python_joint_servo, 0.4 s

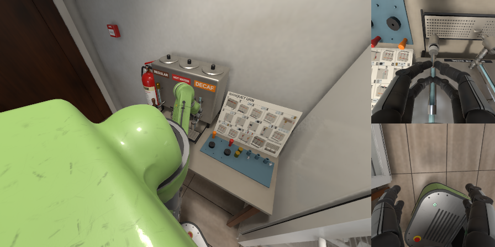R joints 0 -32 43 30 154 50 -31, 224 -234 436, -3 -15 -99, -89 -45 9, 126, tips 18 -74 147, 18 74 147, -18 74 147, -18 -74 147. L joints 50 -13 74 68 56 -125 -64, 440 553 966, 45 22 -87, -46 89 -1, 2, tips 19 8 147, 18 -9 147, -18 -6 146, -18 6 146. Torso joints 653. Base. Head 58 46. Camera 74 70 1501, 37 59 -72, 85 -53 0
right.servo_j([-0.002, -0.562, 0.757, 0.519, 2.693, 0.878, -0.540])
right.gripper.move(0.126)
right.move_thumb(0.018, -0.074, 0.147)
right.move_index(0.018, 0.074, 0.147)
right.move_middle(-0.018, 0.074, 0.147)
right.move_ring(-0.018, -0.074, 0.147)
left.servo_j([0.881, -0.232, 1.290, 1.181, 0.973, -2.179, -1.119])
left.gripper.move(0.002)
left.move_thumb(0.019, 0.008, 0.147)
left.move_index(0.018, -0.009, 0.147)
left.move_middle(-0.018, -0.006, 0.146)
left.move_ring(-0.018, 0.006, 0.146)
torso.move(0.653)
base.move(0.000, 0.000, 0.000)
head.move(1.017, 0.797)

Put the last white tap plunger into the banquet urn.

left.servo_j([0.882, -0.248, 1.236, 1.207, 0.934, -2.115, -1.167])
left.gripper.move(0.000)
left.move_thumb(0.019, 0.002, 0.144)
left.move_index(0.021, -0.001, 0.144)
left.move_middle(-0.018, -0.001, 0.144)
left.move_ring(-0.018, 0.001, 0.144)
